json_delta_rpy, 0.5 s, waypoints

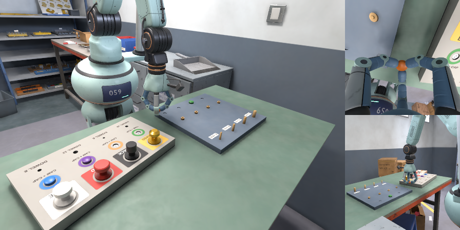R 380 25 50, 1 0 -100, -7 -100 0, 17, tips 0 -18 132, 14 8 132, -15 8 132. Base. Camera 922 -316 383, -70 53 -47, 59 81 4

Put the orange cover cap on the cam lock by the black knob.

{"arm": {"position": {"x": 63.8, "y": -143.8, "z": -0.7}, "rotation": {"roll": -0.4, "pitch": 0.3, "yaw": 0.0}, "grip": 0.02, "thumb": {"thumb_x": 0.0, "thumb_y": 8.3, "thumb_z": -5.1}, "index": {"index_x": -12.8, "index_y": -6.9, "index_z": -9.0}, "middle": {"middle_x": 13.4, "middle_y": -7.1, "middle_z": -9.4}}}
